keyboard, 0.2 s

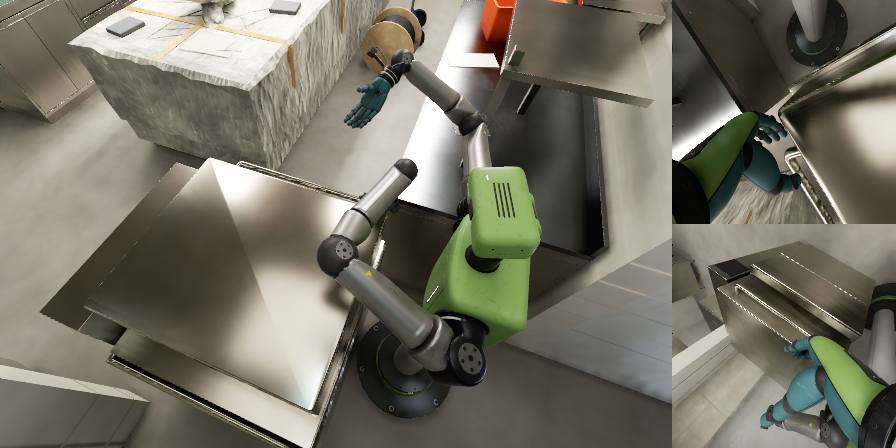R 57 633 854, -60 -19 -78, -27 96 -2, 96, tips 15 -12 123, 21 106 124, 4 106 125, -12 106 122, -28 105 102. L 116 864 649, -72 62 30, -66 -76 -1, 62, tips 15 -8 124, 21 -84 125, 4 -86 125, -13 -89 122, -27 -85 109. Camera 2007, 0 84 55, 100 0 0

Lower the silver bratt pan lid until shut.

L> d15 r34 s11 ring 0 2 0 little 0 -1 0
